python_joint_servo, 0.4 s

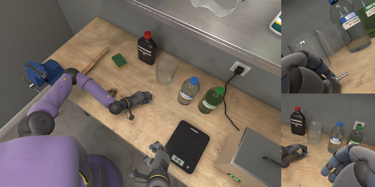R joints 104 15 -71 88 -87 64 -135, 506 81 232, -31 38 -87, 78 63 0, 21, tips 17 22 105, 26 58 106, 7 58 106. L joints 48 69 -57 123 -1 -74 101, 558 388 16, 53 9 -84, -70 -52 -49, 0, tips 27 -47 100, 26 -62 109, 7 -62 109. Torso joints 270. Camera 462 3 891, 7 45 -89, 99 -17 -1
right.servo_j([1.822, 0.269, -1.246, 1.534, -1.522, 1.124, -2.352])
right.gripper.move(0.021)
right.move_thumb(0.017, 0.022, 0.105)
right.move_index(0.026, 0.058, 0.106)
right.move_middle(0.007, 0.058, 0.106)
left.servo_j([0.837, 1.196, -0.989, 2.145, -0.012, -1.294, 1.766])
left.gripper.move(0.000)
left.move_thumb(0.027, -0.047, 0.100)
left.move_index(0.026, -0.062, 0.109)
left.move_middle(0.007, -0.062, 0.109)
torso.move(0.270)

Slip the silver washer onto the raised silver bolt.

right.move_thumb(0.017, 0.021, 0.105)
right.move_index(0.026, 0.059, 0.106)
left.servo_j([0.826, 1.191, -0.993, 2.137, -0.027, -1.288, 1.775])
left.gripper.move(0.001)
left.move_thumb(0.029, -0.058, 0.093)
left.move_index(0.026, -0.054, 0.107)
left.move_middle(0.007, -0.054, 0.107)
